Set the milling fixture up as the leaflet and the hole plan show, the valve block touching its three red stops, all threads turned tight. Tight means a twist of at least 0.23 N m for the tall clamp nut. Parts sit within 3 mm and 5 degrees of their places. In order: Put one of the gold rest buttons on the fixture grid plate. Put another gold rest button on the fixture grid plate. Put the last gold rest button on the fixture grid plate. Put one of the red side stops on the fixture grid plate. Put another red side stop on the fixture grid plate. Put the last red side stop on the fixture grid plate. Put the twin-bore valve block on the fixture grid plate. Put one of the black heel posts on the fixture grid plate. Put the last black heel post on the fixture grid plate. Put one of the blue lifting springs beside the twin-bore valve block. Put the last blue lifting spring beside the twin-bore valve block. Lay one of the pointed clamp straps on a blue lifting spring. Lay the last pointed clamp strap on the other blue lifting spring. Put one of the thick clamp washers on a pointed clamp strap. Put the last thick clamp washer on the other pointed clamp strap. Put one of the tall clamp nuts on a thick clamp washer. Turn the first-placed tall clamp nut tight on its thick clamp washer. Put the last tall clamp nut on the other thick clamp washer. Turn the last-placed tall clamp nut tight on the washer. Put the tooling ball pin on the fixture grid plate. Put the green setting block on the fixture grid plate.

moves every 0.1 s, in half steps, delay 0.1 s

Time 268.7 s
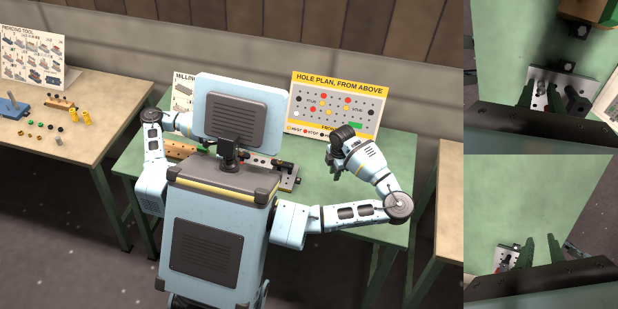C546 R589826527501600500524499403028e624790461 L481855570500600501532499595026e407801587

L495436504e493460496
L487442513500500500510
L477450526
L460464541
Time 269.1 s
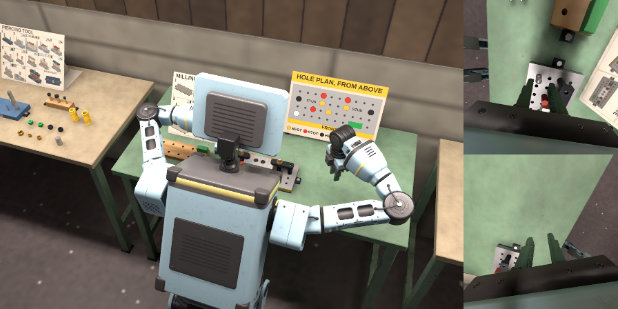C546 R589826527501600500524499403028e624790461 L479842572500600501533499595036e405793586

L446476556
L434490567
L429504571
L430516569e438516475
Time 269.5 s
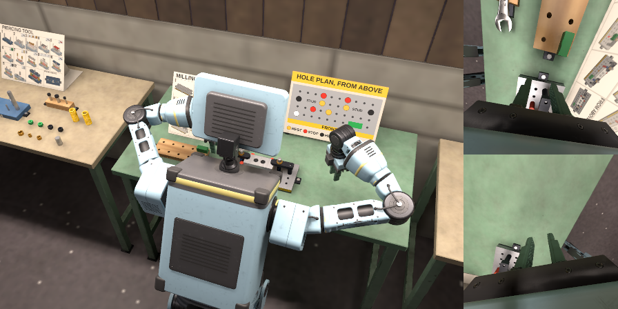C546 R589826527501600500524499403028e624790461 L467838584501600501533499595036e393793582

L435526565e447512476
L447536554
L463542536
L479534522
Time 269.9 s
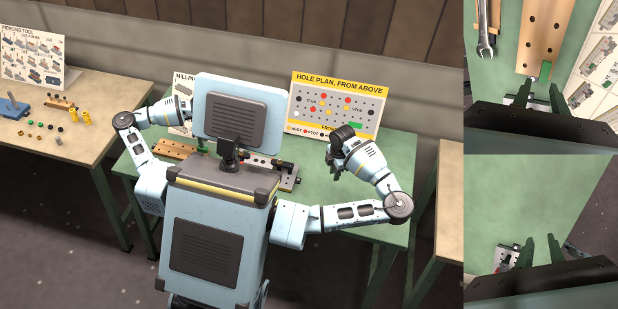C546 R589826527501600500524499403028e624790461 L454844597500600500532500595036e381797577

L492516509
hold
hold
hold
L503512499
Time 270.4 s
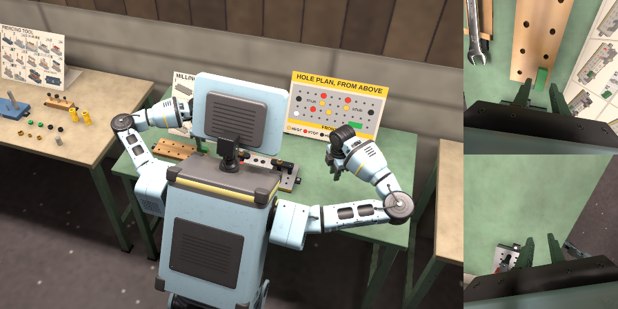C546 R589826527501600500524499403028e624790461 L452848598500600501532499595036e379799576

L503528499
L501538498
L500536500
L500526500
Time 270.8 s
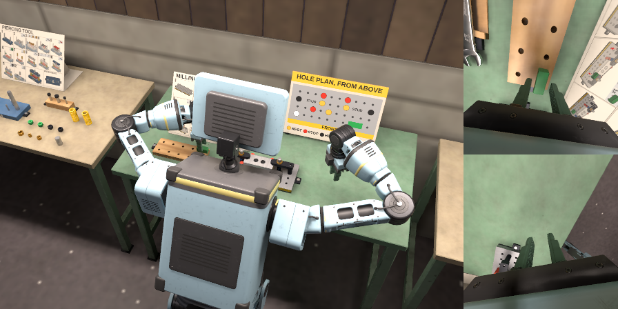C546 R589826527501600500524499403028e624790461 L453852598500600501532499595036e379801576

L500516500
hold
hold
L500500500499500502464
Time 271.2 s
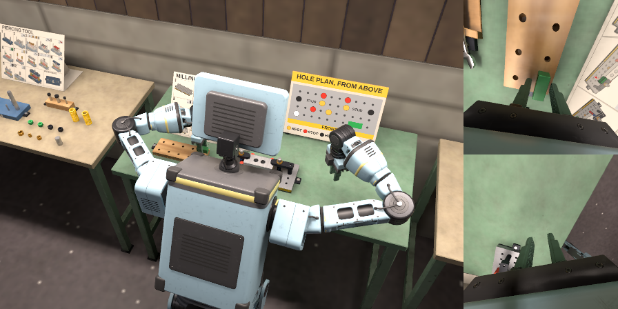C546 R589826527501600500524499403028e624790461 L453856598500600501532499595036e379803576

hold
hold
hold
hold
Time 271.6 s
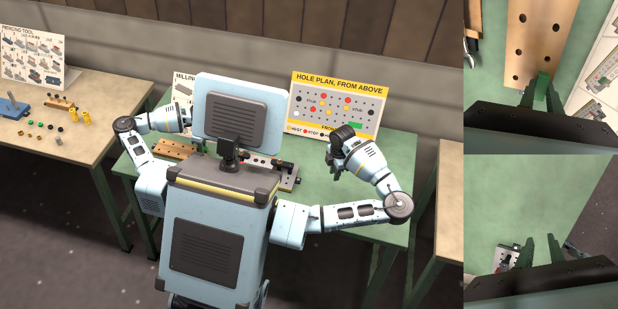C546 R589826527501600500524499403028e624790461 L453856598500600500532500595021e380803576

hold
L501476498
L502454494
L508446479
L518452460
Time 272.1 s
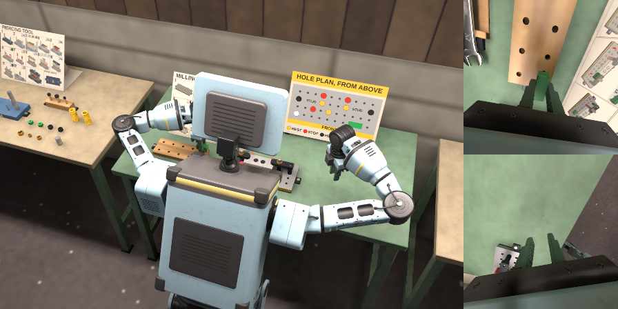C546 R589826527501600500524499403028e624790461 L453850597500600500532500595021e380801576

L537456441e523474512
L556462427e541472521
L570470423e561474527
L576476425e572474529
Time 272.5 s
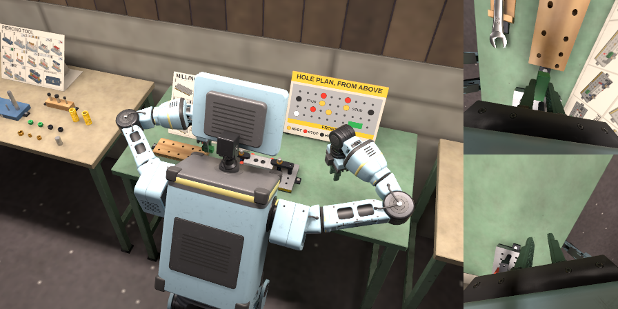C546 R589826527502600500524499403028e624790461 L462842584499600501533500595021e385796579

L581482428e583478529
L583486432e595478525
L588488435e603478520
L591492439e607482514
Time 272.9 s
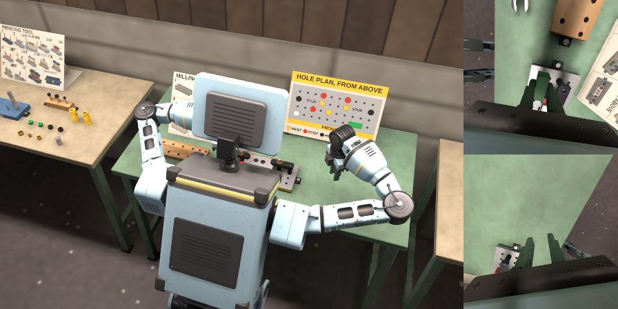C546 R589826527502600500524499403028e624790461 L480838569499600501533500595021e403791585

L594498446e609488507
L594502448e610488498
L598504453
L599508459
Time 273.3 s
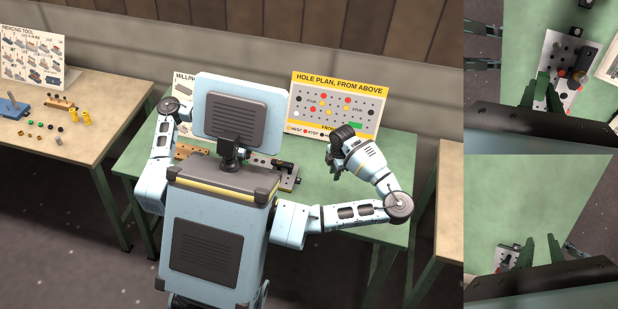C546 R589826527502600499524499403028e624789461 L500838557499600500533500595021e427788587

L602512465
L601520471
L594528482
L584534494
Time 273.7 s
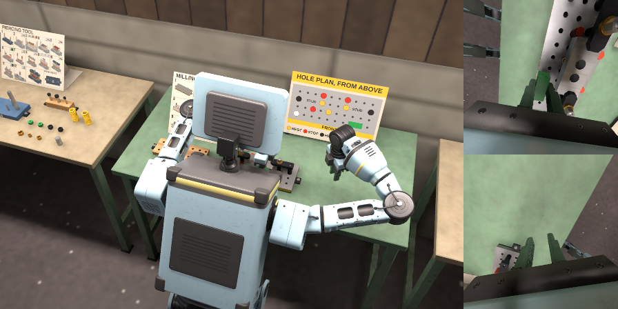C546 R589826527502600500524499403028e624790461 L522842551499600500533500595021e450789582

L561540505
L539540510
L518526509
hold
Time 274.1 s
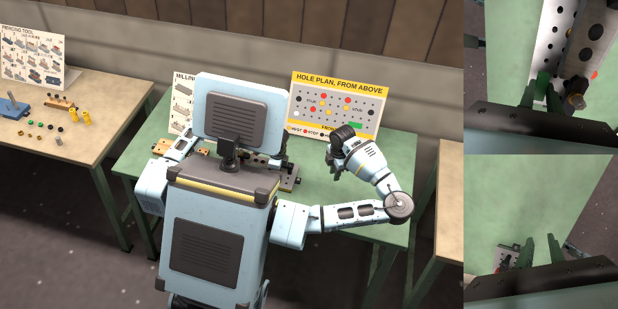C546 R589826527501600500524499403028e624790461 L534850551499600500532500595021e462794578

hold
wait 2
L500504500
L501508498
L501512498
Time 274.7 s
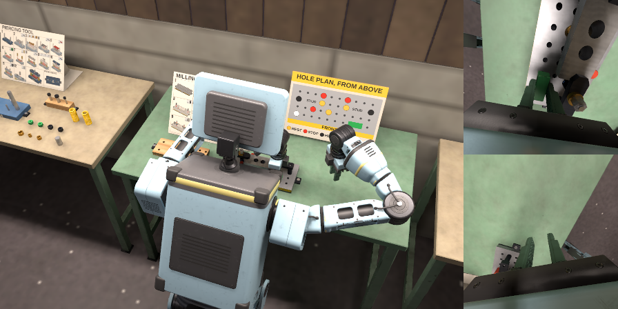C546 R589826527501600500524499403028e624790461 L534851552500600500532500595021e463795578

L500514500
L500516500
L500514500501498498500
L500512500
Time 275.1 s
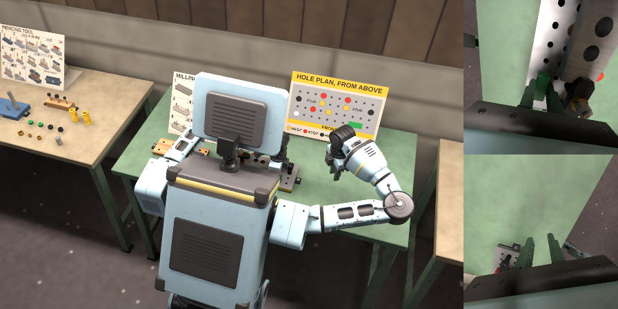C546 R589826527501600500524499403028e624790461 L534854551499600500532500595021e463796578

L500510500500500500500
L500506500
hold
hold
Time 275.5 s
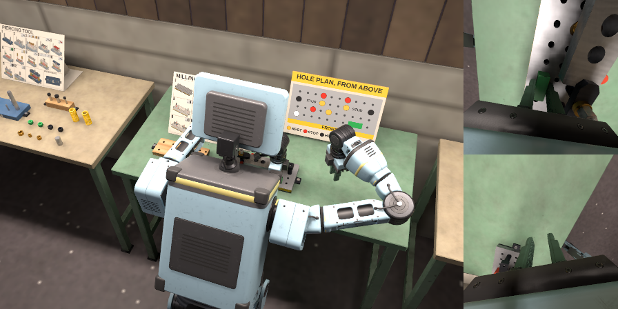C546 R589826527501600500524499403028e624790461 L534856551500600501532500595021e463797578

L500498500
hold
hold
hold
L500500500500500500512
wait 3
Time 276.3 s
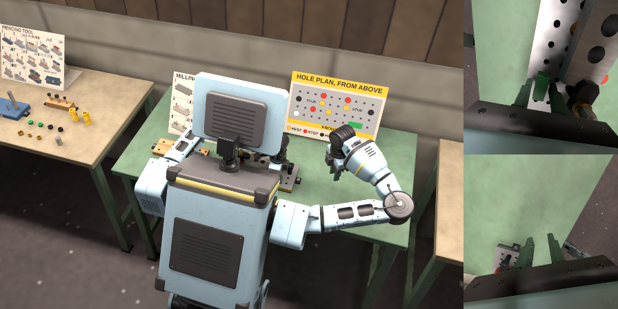C546 R589826527501600500524499403028e624790461 L534856551500600501532500595033e463797578

L500492500
L500472500
L500446500
L500424500
L502412504500500500540
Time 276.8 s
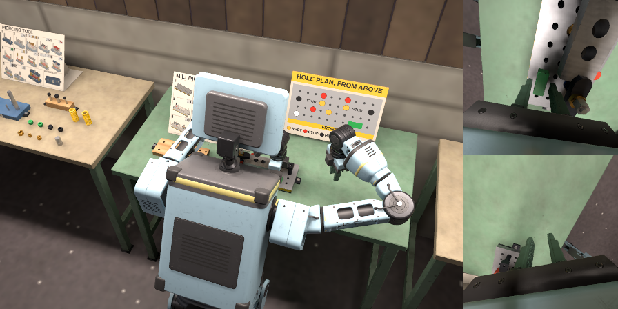C546 R589826527501600500524499403028e624790461 L534850551500600501532500595033e463794578

L506406513500500500540
L509408523500500500539
L511412531
L513424536
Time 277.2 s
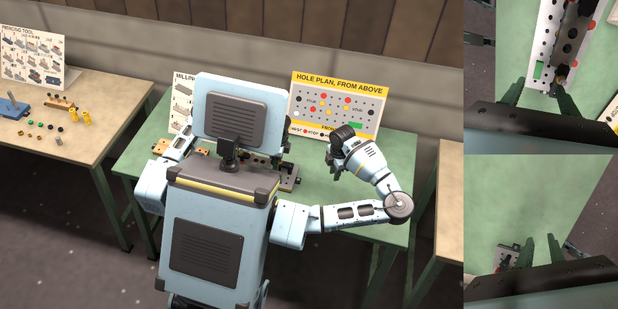C546 R589826527501600500524499403028e624790461 L535830554500600500532500595069e463785576

L514446537
L512468529
L505486515
hold
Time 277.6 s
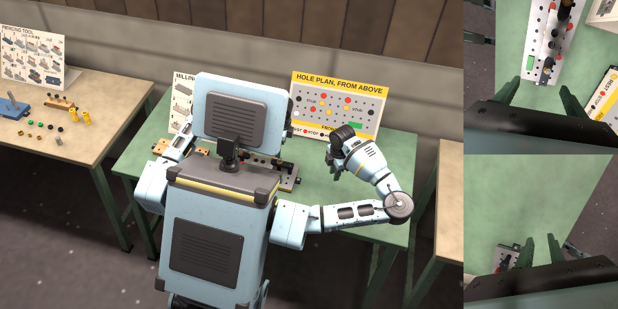C546 R589826527501600500524499403028e624790461 L538818561500600500532500595080e464779573

L499500502
hold
hold
hold
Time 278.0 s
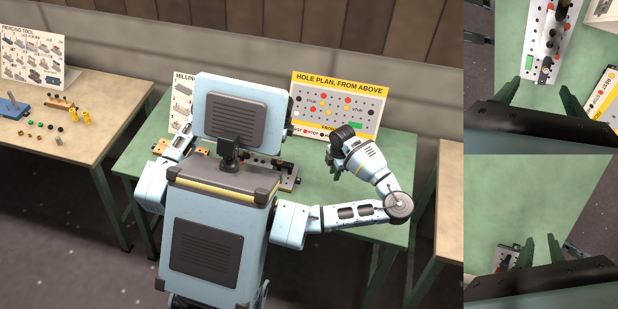C546 R589826527501600500524499403028e624790461 L538817561500600500532500595080e464779573

hold
hold
hold
hold
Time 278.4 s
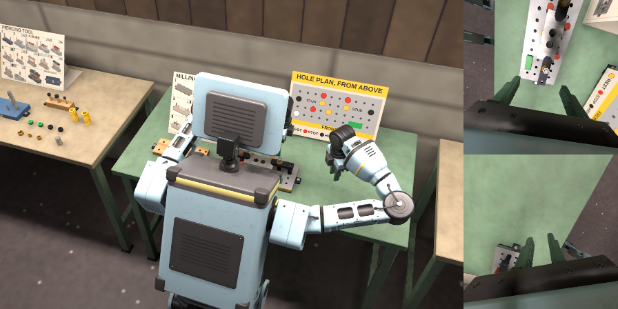C546 R589826527501600500524499403028e624790461 L538817562500600500532500595080e464779573

done
